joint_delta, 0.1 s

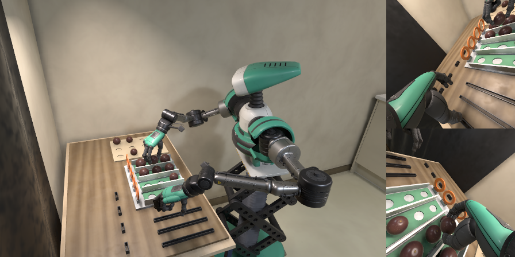R joints 63 24 -52 103 48 -77 19, 532 25 970, 7 5 -100, 75 65 9, 37, tips 15 20 124, 24 73 125, 7 73 125, -10 43 56, -22 42 50. L joints 86 98 -79 118 91 -46 0, 465 379 978, 9 -3 -100, -94 34 -10, 71, tips 14 -4 125, 24 -90 126, 7 -89 125, -10 -40 66, -21 -39 59. Torso joints 242. Base. Camera 501 1096 1681, -13 -88 -45, -99 12 4

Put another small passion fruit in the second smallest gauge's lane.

R495451467502451494548485t501510498i499494499m500496499r500499500l501499500 L500500500500500500500501t500500500i500500500m500500500r500500499l501500499 B500500500
